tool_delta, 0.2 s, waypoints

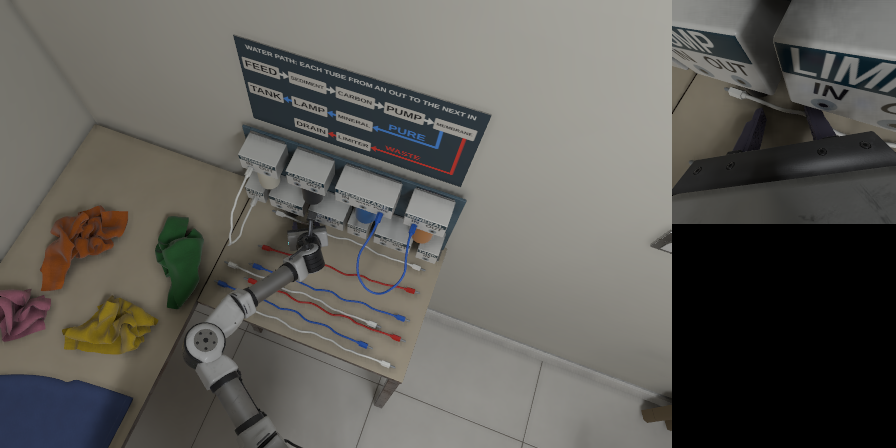R -102 1510 666, -11 67 73, 99 0 15, 53. Base. Camera 1535, -1 91 40, 100 1 0

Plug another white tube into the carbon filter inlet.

R500499513500500500500
